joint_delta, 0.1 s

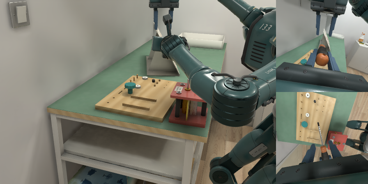R joints 125 23 -102 80 -58 99 131, 468 -96 1141, -1 -1 -100, -97 -26 1, 44. L joints 75 51 -73 117 -59 21 -42, 447 -1 1097, 23 -96 -14, -97 -21 -9, 32. Torso joints 354. Base. Camera 351 989 1310, 18 -90 -39, -98 -20 1

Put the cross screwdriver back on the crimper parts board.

R500452497475511484518500 L433498538499545468465468 B500500500
